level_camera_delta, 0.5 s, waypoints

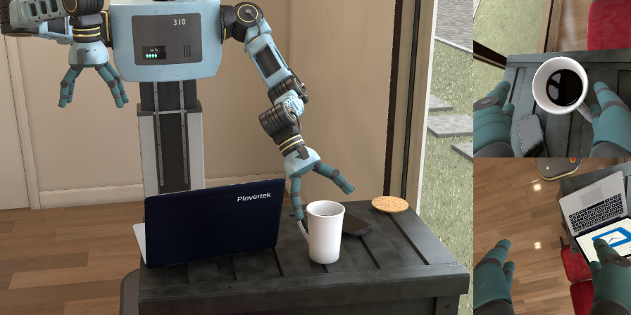R -330 376 1389, 0 100 0, 99 0 -11, 112, tips 19 -66 131, 19 66 131, -19 66 131, -19 -66 131. L 187 619 1347, 46 77 -45, -89 38 -25, 112, tips 19 66 131, 19 -66 131, -19 -66 131, -19 67 131. Camera 752, -1 35 94, 100 2 0

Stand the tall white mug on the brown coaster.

R500500500 L500487510506537470500i500500500m500500500r500499501
